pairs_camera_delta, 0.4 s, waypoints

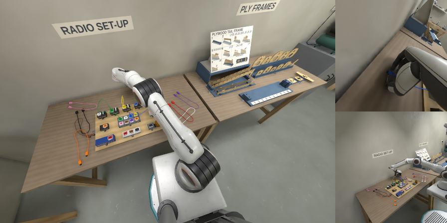R -234 -196 1026, -7 45 89, 90 -35 25, 7, tips 24 46 154, 25 87 156, 9 61 105, -14 57 94, -30 56 85. Base. Camera 715, 0 -58 -81

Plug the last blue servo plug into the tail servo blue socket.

position x=+0 y=+3 z=+4 rotation rx=-0.1 ry=+0.0 rz=+0.0 grip=-7 thumb thumb_x=+0 thumb_y=+4 thumb_z=+1 index index_x=+0 index_y=-5 index_z=+1 middle middle_x=+0 middle_y=+0 middle_z=+0 ring ring_x=+0 ring_y=+0 ring_z=+0 little little_x=+0 little_y=+0 little_z=+0
